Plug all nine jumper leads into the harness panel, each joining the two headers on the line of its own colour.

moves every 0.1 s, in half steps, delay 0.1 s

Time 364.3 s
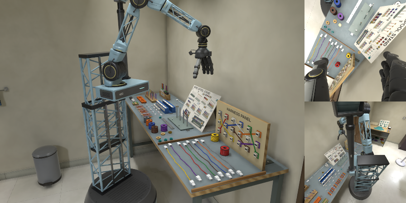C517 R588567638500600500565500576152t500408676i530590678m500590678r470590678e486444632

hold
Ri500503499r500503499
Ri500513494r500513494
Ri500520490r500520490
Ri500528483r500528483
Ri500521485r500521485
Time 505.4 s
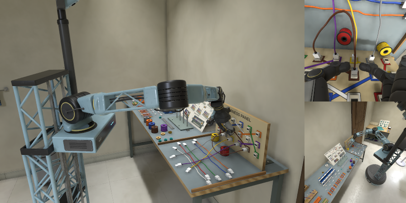C517 R613647566535592516466496594022t500476657i530625656m500521660r470624658e523557463

Rt500501501r500502498
hold
Rt500503501m500496500r500502498
R498500501t500505500m500495499
Rm500495500
Rt500504500m500495500
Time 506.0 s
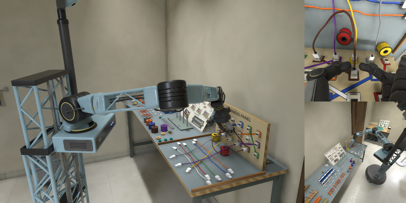C517 R613647566535592516466496594015t500479658i530625657m500518660r470622659e523557463

Rt500503500m500495500
R502500499t500503500m500495500
R504500500t500504500m500495500
R504500500t500504500m500495500
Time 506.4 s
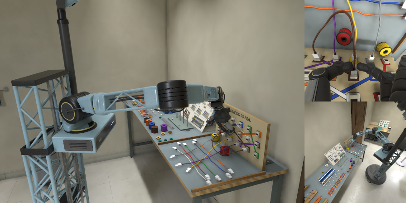C517 R613647566535592516466496594006t500483658i530625657m500512660r470622659e523557464

R507498502t500504500m500495500
R510498505t500501500m500499500
R515498507t500509494i500498502m500484490r500501499
R520500508t500519487i500494505m500471478r500497502
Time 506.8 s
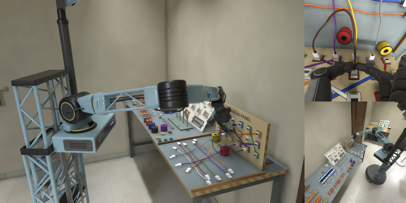C517 R614647567534592516466496594002t500485658i530625657m500510661r470622659e524557465

R522498507t500525481i500491508m500462466r500494505
R522496507t500524483i500492507m500464469r500493506
R524494508i500492506r500494504
R524494508i500492506r500495503
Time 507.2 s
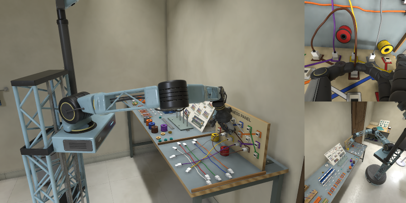C517 R615647567535592516466496594000t500487656i530617664m500508658r470613666e524558466

R527494509i500494504r500496503
Rr500493504
hold
Rr500497502
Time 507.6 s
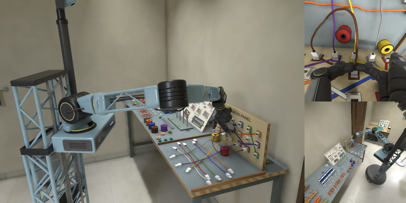C517 R616647567535592516467496594000t500487656i530605672m500508658r470606671e524557466

Ri500503498r500496502
R522494507t500520487m500468475r500499501e505510509
R510498505t500507495i500513490m500485489r500508495e503510503
R504498500t500492501i500520485m500508500r500514491
